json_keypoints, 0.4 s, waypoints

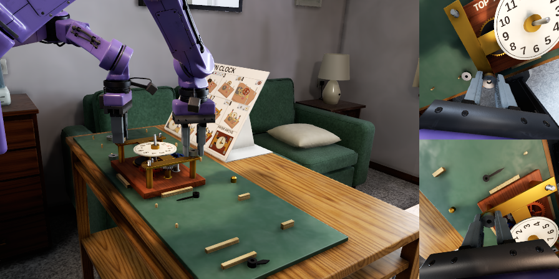R 520 -112 895, 0 0 -100, -95 32 0, 25. L 402 77 895, 0 0 -100, -57 -82 0, 27. Base. Camera 109 -820 1179, 52 80 -30, 84 -54 3
{"right": {"points": [519.2, -111.5, 1015.5, 540.9, -118.9, 895.5, 498.1, -104.3, 895.4]}, "left": {"points": [401.6, 77.4, 1015.3, 388.4, 58.1, 895.3, 415.1, 96.7, 895.3]}, "base": [0.0, 0.0, 0.000]}

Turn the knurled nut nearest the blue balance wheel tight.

{"right": {"points": [519.4, -112.2, 1016.4, 549.0, -122.0, 896.5, 490.7, -102.5, 896.3]}, "left": {"points": [401.6, 77.0, 1015.6, 384.3, 51.6, 895.6, 419.3, 102.7, 895.6]}}
